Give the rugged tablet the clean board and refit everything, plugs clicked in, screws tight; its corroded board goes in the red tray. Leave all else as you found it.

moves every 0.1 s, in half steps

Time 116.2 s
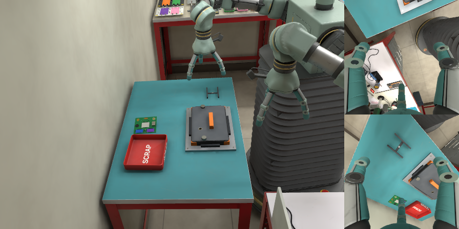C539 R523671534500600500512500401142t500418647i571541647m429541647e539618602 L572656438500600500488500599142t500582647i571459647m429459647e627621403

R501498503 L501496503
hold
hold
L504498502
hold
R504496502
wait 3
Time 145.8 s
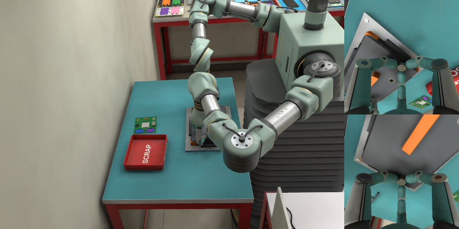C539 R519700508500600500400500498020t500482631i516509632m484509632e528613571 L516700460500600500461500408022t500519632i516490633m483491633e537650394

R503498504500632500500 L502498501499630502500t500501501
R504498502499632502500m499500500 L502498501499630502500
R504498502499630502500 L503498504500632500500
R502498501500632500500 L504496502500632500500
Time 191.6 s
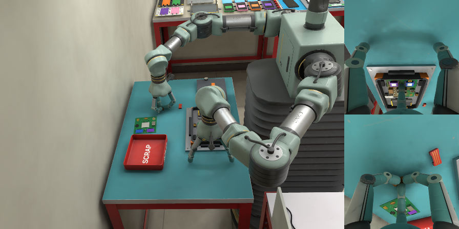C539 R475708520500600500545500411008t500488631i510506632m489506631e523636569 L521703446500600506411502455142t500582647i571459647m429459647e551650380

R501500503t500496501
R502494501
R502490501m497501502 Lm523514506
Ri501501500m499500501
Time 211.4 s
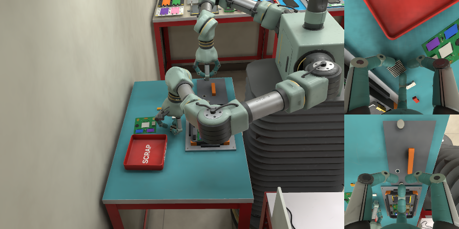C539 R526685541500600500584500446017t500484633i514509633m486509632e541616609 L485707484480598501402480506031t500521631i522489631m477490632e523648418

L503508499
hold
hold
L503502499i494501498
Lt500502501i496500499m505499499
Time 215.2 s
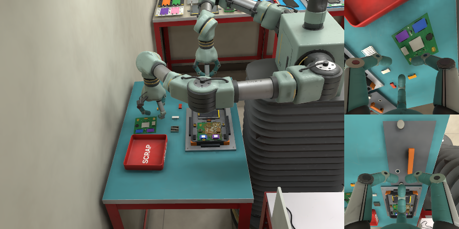C539 R526685541500600500584500446017t500484633i514509633m486509632e541616609 L471697497500600500400500499045t500531633i527485632m473485632e516639443

L497514492t500501500i499500500m501500500
L494530486t500499500i496502499m504502499
L491540482t500498500i497501500m503501500
L490538484t500500499i499501500
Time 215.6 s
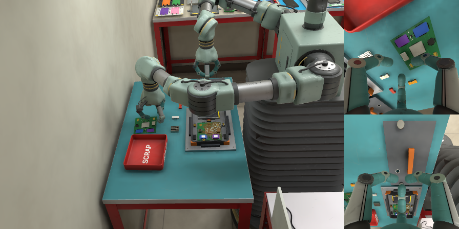C539 R526685541500600500584500446017t500484633i514509633m486509632e541616609 L469702495500600500400500499041t500530633i524486632m476486632e517641443

L495534488t500496498i495503498m505503498
L497528492t500498500i499501500m501501500
L502518496t500496500i497502499m503502499
L503512499t500500501i502499501m498499501
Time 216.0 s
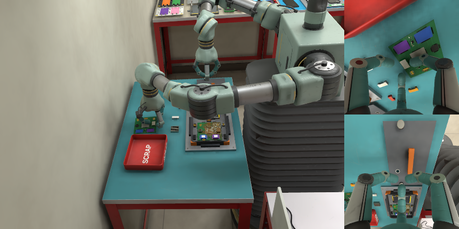C539 R526685541500600500584500446017t500484633i514509633m486509632e541616609 L468707494500600500400500499035t500527632i522488631m478488631e517645442

Li502499501
hold
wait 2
L503504499t500494500i496502500m504502500
L503510499
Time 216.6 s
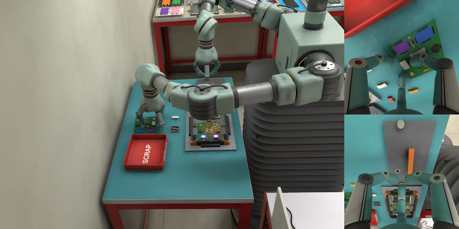C539 R526685541500600500584500446017t500484633i514509633m486509632e541616609 L468708494500600500400500499037t500526633i523487632m477487632e517646442

hold
L501504498t500497500i496502500m504502500
Li496502501m504502501
Lt500503501i496502501
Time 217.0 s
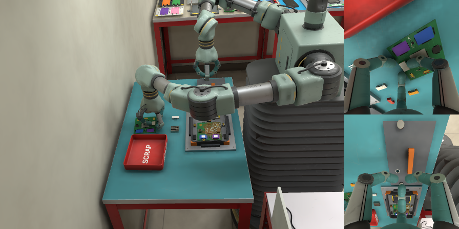C539 R526685541500600500584500446017t500484633i514509633m486509632e541616609 L468709494499600500400499499025t500520632i518489632m482489632e517646443

Lt500504501i496503500m504503500
Li496503500m504503500
Li496503500m504503500
Li496502500m504502500
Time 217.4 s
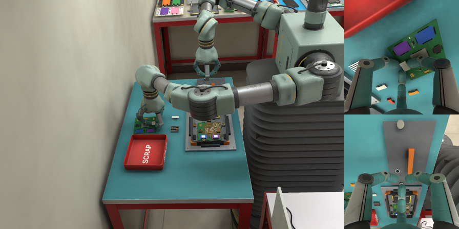C539 R526685541500600500584500446017t500484633i514509633m486509632e541616609 L468709494500600500400500499019t500522631i513493632m487493632e517646443

Li496502500m504502500
Lt500498501i498501499m502501499
Lt500494498i494503495m506503495
Lt500491496i490506491m510506491
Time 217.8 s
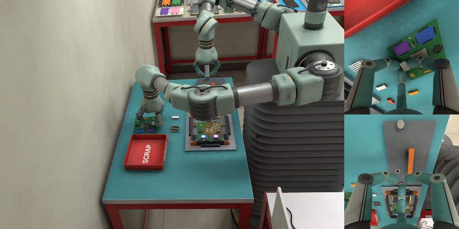C539 R526685541500600500584500446017t500484633i514509633m486509632e541616609 L468709494500600500400500499015t500522631i510494632m489494632e517646443

Lt500491495i490507491m510507491
Lt500490496i491508494m509508494
Li492508494
Li491507493m508508494
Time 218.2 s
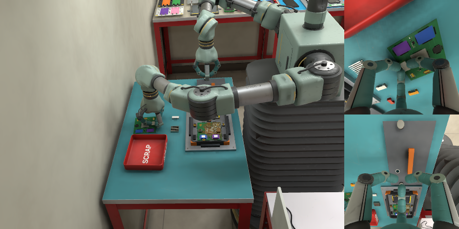C539 R526685541500600500584500446017t500484633i514509633m486509632e541616609 L468709494500600500400500499010t500520631i507494631m493494631e517646443

L503496499t500490495
L503488499m509507492
L505468496
L507438490
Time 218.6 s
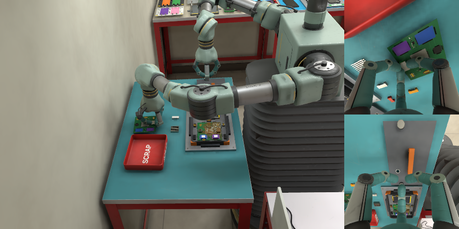C539 R526685541500600500584500446017t500484633i514509633m486509632e541616609 L468707494500600500400500499009t500519632i506494630m494494631e517645443

L519418467
L538412434
L553426401500502500500
L565450376
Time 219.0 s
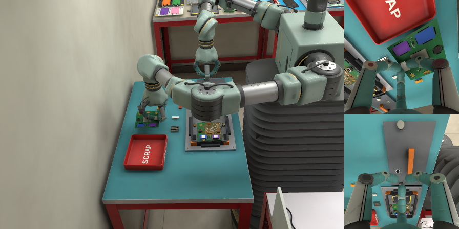C539 R526685542500600500584500446017t500484633i514509633m486509632e541616609 L474693483499600500400499500009t500519632i506494630m494494631e519637431

L571474366501504498500
L574488360501504498500
L574494360e568508366
L575496361498504499500
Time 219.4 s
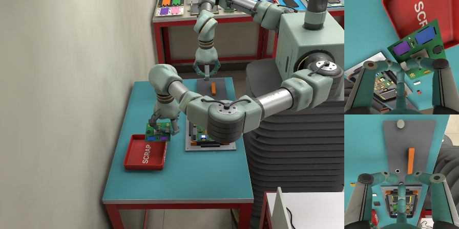C539 R526685541500600500584500446017t500484633i514509633m486509632e541616609 L486691459500600500400500502009t500519632i506494630m494494631e528635406

L575498361498504499500
L574498363
L572506364500504500500t500490494i493508493m508508492
L569520369500504500500
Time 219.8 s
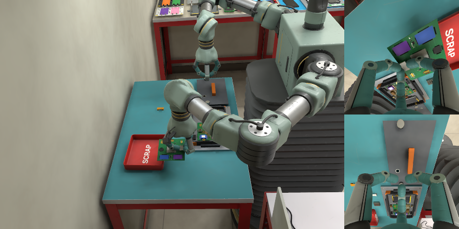C539 R526685541500600500584500446017t500484633i514509633m486509632e541616609 L497692438499600500400499504009t500519632i506494630m494494631e544636385

L560540391
L542562427499502497500
L524568463
L509558487
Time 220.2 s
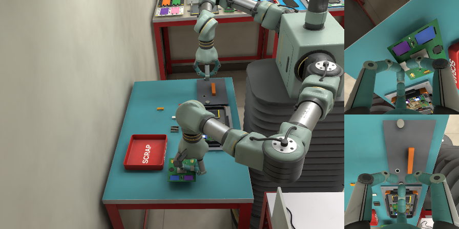C539 R526685541500600500584500446017t500484633i514509633m486509632e541616609 L505702422500600500400500505009t500519632i506494630m494494631e557640375

L504542497
L502530501
L504522502
L501514503
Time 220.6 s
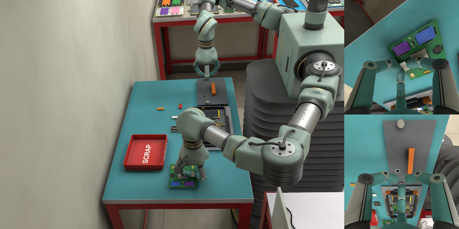C539 R526685541500600500584500445017t500484633i514509633m486509632e541616609 L505708422501600500400501505009t500519632i506494630m494494631e557643375

L501508503i494508494m507509492
L501506503
hold
L502502501
hold
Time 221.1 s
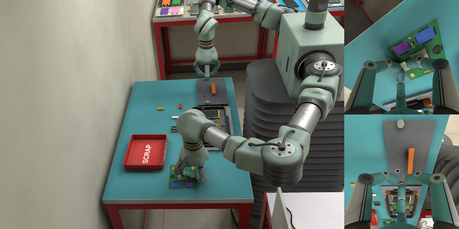C539 R526685541500600500584500446017t500484633i514509633m486509632e541616609 L505709422500600500400500505009t500520632i506494630m494494630e557644375

hold
Lt500495497i497504497m504505496
L502500501t500500501i499500500m501500500
L502498501t500502500i501499500m499499500
L502494501t500503500i502499500m497499500
L502492501i502499500m498499500
hold
L501492503i503499500m498499500
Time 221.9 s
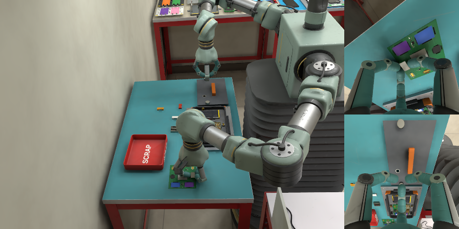C539 R526685541500600500584500446017t500484633i514509633m486509632e541616609 L505709422501600500400501505014t500523631i508492630m491492631e557644375

Lt500497501i506498501m495498501
Lt500496501i506499502m494499502
L502496501t500496501i505499502
hold
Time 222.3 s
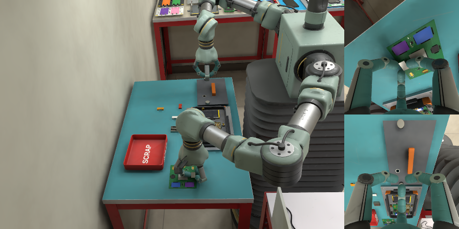C539 R526685541500600500584500446017t500484633i514509633m486509632e541616609 L505708422501600500400501505019t500519632i514491632m486491632e557644375

hold
hold
hold
L503496504
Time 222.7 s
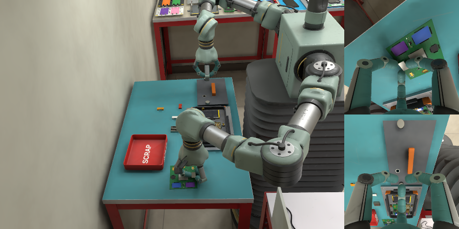C539 R526685541500600500584500446017t500484633i514509633m486509632e541616609 L505708422501600500400501505019t500518633i515491632m485491633e557644375

hold
hold
L501484503t500504500i504498500m495498500
L503470504
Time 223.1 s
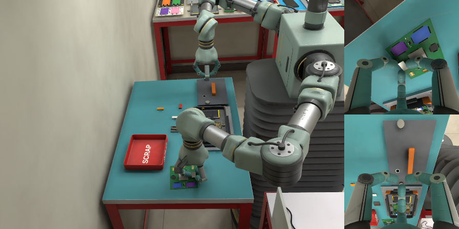C539 R526685541500600500584500446017t500484633i514509633m486509632e541616609 L505708422501600500400501505021t500519633i516490632m484491633e557643375

L508446515m496498500
L518430531
L534432565i501500500
L552446596
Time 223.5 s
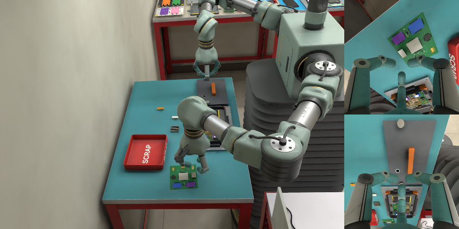C539 R526685541500600500584500446017t500484633i514509633m486509632e541616609 L507699425500600500400500505028t500522633i519489632m481489633e556639376

L565466619
L569480629
L572488631
L572492631
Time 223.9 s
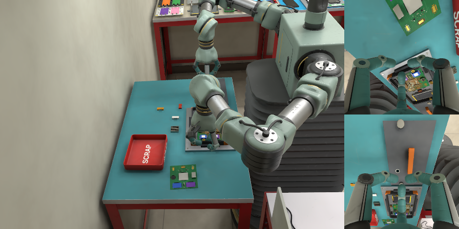C539 R526685541500600500584500446017t500484633i514509633m486509632e541616609 L518694448500600500400500505029t500522633i519489632m480489633e546639384

L571492628
L569492625
L558494606
L546494582
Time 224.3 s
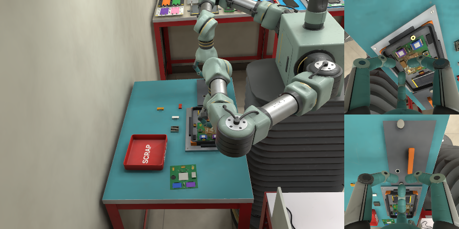C539 R526685541500600500584500446017t500484633i514509633m486509632e541616609 L528693467500600499400500505029t500522633i519489632m480489633e532641400

L527496548
hold
hold
hold
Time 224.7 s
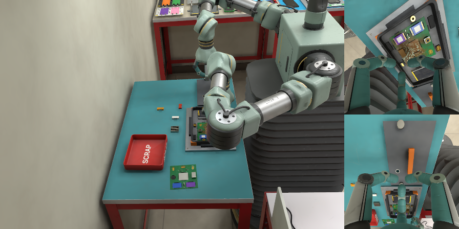C539 R526685541500600500584500446017t500484633i514509633m486509632e541616609 L533693475500600500400500505029t500522633i519489632m480489633e528642406

hold
hold
hold
L499514497
L497530492
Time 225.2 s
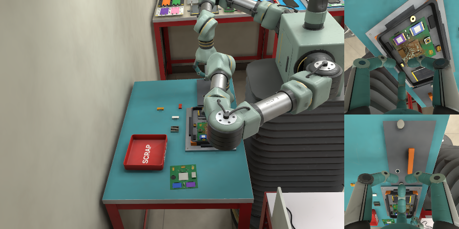C539 R526685541500600500584500446017t500484633i514509633m486509632e541616609 L532694475500600500400500505029t500522633i519489632m480489633e528642406

L495542488
L495544488
L497542492
L500536496
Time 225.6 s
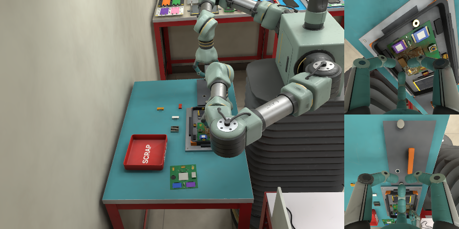C539 R526685541500600500584500446017t500484633i514509633m486509632e541616609 L531702473501600500400501505029t500522633i519489632m480489633e530647404

L501526498
L502518501
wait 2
Lt500501501i500499501
hold
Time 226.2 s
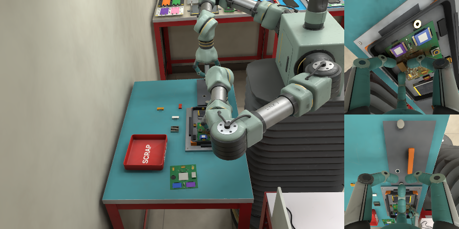C539 R526685541500600500584500446017t500484633i514509633m486509632e541616609 L531704473500600500400500505028t500522632i519490632m481489632e530649403

hold
Lt500493501i493503500m507503500
Lt500500501i498500500m502500500
Lt500497498i494503496m506503496
Lt500495496i489506492m511506492
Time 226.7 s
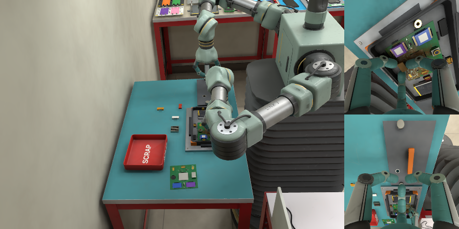C539 R526685541500600500584500446017t500484633i514509633m486509632e541616609 L531705473500600500400500505020t500518630i516491631m484491631e530649403

Lt500491495i486508490m514508490
Lt500493496i487506491
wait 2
L502492501m513506491
L502484501
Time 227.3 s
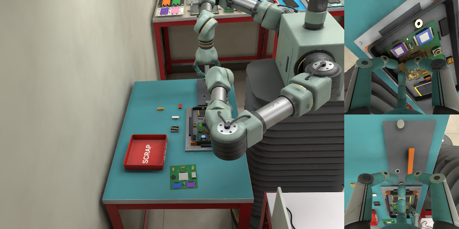C539 R526685541500600500584500446017t500484633i514509633m486509632e541616609 L531704473501600500400501505018t500516630i516492630m484492631e530649404

L502476501
L502470501
L502466501
L502460496
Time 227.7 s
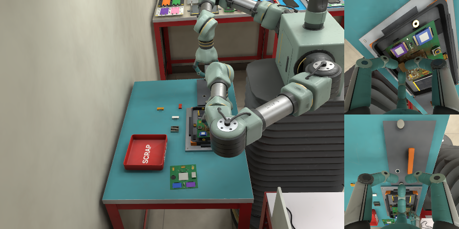C539 R526685541500600500584500446017t500484633i514509633m486509632e541616609 L531700473500600500400500505018t500516630i516492630m484492631e530647404

L504450484
L506442462
L511454425
L518470390500498500500
